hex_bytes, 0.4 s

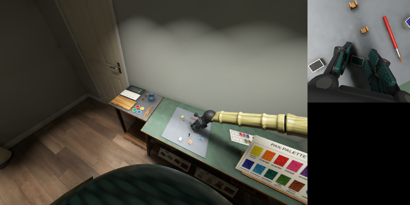R 371 787 513, -10 96 26, 94 1 34, 42. Camera 824, 0 69 72, 100 0 0

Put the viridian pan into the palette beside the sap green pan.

80D7FC7F1800800800C8B
